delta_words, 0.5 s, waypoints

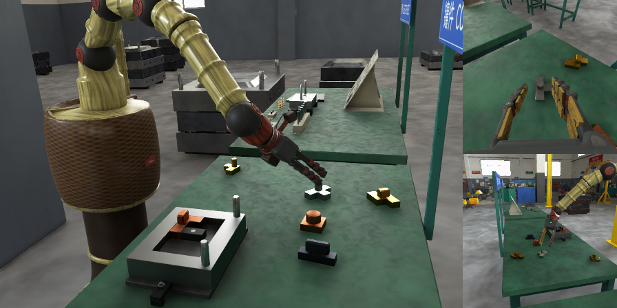R 190 421 1039, 63 67 40, 54 0 -84, 57. Camera 501, -2 33 95, 100 5 0

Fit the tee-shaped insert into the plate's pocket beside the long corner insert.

R right 23 down 28 away 14 cw 1 tipright 1 close 56
